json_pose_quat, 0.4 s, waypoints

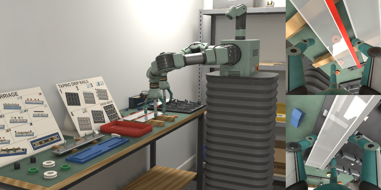R 589 -145 30, -4 -1 -100, -100 1 4, 92, tips 0 -56 147, 45 27 147, -46 27 147. L 453 279 40, -2 -2 -100, 100 -1 -2, 106, tips 0 61 146, 53 -31 147, -53 -31 147. Base. Camera -527 2274 505, 46 -87 -16, -88 -47 0
{"right": {"position": [0.589, -0.145, 0.030], "rotation": [0.020, 0.704, -0.710, -0.009], "gripper": 0.092, "thumb": [0.000, -0.056, 0.147], "index": [0.045, 0.027, 0.147], "middle": [-0.046, 0.027, 0.147]}, "left": {"position": [0.453, 0.279, 0.040], "rotation": [0.001, 0.710, 0.704, -0.012], "gripper": 0.106, "thumb": [0.000, 0.061, 0.146], "index": [0.053, -0.031, 0.147], "middle": [-0.053, -0.031, 0.147]}, "base": [0.000, 0.000, 0.000]}

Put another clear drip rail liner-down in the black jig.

{"right": {"position": [0.590, -0.145, 0.030], "gripper": 0.088, "thumb": [0.000, -0.054, 0.146], "index": [0.046, 0.026, 0.147]}, "left": {"position": [0.453, 0.268, 0.024], "rotation": [0.005, 0.701, 0.713, -0.016], "gripper": 0.088, "thumb": [0.000, 0.055, 0.146], "index": [0.043, -0.025, 0.147], "middle": [-0.044, -0.025, 0.147]}}
